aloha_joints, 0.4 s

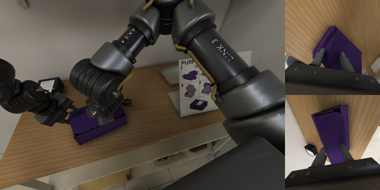R joints 115 -1 -110 125 -69 -23 118, 473 6 164, 53 18 -83, -83 -8 -55, 47. L joints 107 27 -108 116 -59 -7 28, 528 117 138, 27 -24 -93, 46 -82 35, 50. Torso joints 747. Base. Head -24 46. Camera 124 -32 584, 64 -28 -72, -40 -91 0
[1.865, 0.474, -1.891, 2.022, -1.037, -0.117, 0.492, 0.45, 2.010, -0.020, -1.916, 2.179, -1.197, -0.403, 2.055, 0.43, 0.747, 0.000, 0.000, 0.000, -0.417, 0.803]

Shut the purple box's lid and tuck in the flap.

[1.921, 0.485, -1.870, 2.004, -1.060, -0.037, 0.476, 0.45, 2.010, -0.020, -1.916, 2.181, -1.198, -0.404, 2.056, 0.43, 0.747, 0.000, 0.000, 0.000, -0.414, 0.802]
